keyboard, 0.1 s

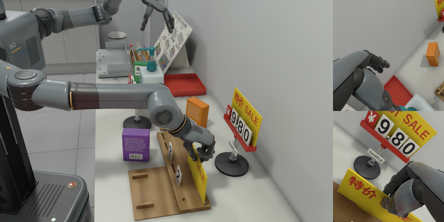R 117 558 644, 7 100 1, 98 -7 19, 0, tips 17 38 123, 24 53 124, 6 53 124, -13 41 64. L -28 333 1189, 0 100 0, -100 0 5, 96, tips 17 13 122, 29 -106 123, 6 -107 125, -18 -107 121. Camera 1483, 2 53 85, 100 -4 0

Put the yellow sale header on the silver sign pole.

R> a5 r15 w10 index 0 -1 0 ring 0 0 -1
